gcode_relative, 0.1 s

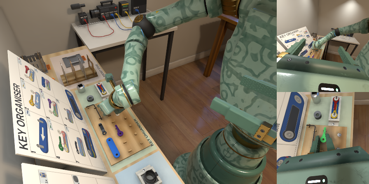R 480 -357 28, 20 -62 -76, -95 -31 0, 20. L 341 17 354, 21 -97 -7, -97 -21 -12, 110. Base. Camera 613 134 577, -37 -63 -69, -87 50 1

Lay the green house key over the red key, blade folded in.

T1 G91 G1 X-0.5 Y-0.8 Z3.2 A0.0 B0.0 C0.0 S14.3
